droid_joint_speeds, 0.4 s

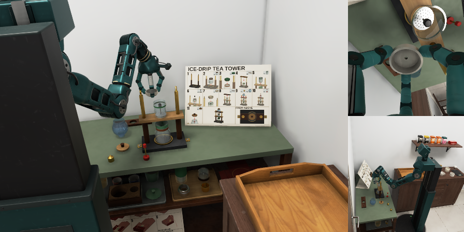R joints 25 42 98 -20 -104 -160, 526 -253 243, 0 -1 -100, -55 83 -1, 50, tips 0 -33 152, 29 17 152, -29 17 152. Torso joints 627. Base. Camera -653 -285 743, 88 -4 -47, -9 -99 -7

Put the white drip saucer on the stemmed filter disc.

[0.25, -0.10, 0.36, 0.10, -0.20, -0.18, 0.76, 0.000, 0.000, 0.000, 0.000, 0.000, 0.000, 0.000, 0.000, 0.000, 0.000, 0.000, 0.000, 0.000]
